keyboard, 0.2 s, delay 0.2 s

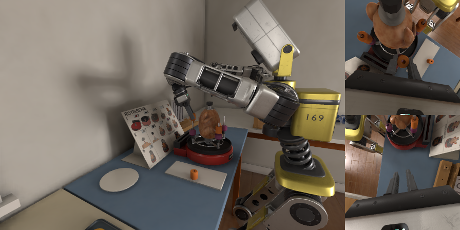R 279 145 1114, -8 87 -48, -99 0 16, 20. L 94 209 796, 42 90 -7, -16 0 -99, 26. Base. Camera 435, -1 24 97, 100 3 0

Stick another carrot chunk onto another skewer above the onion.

L> f18 x26
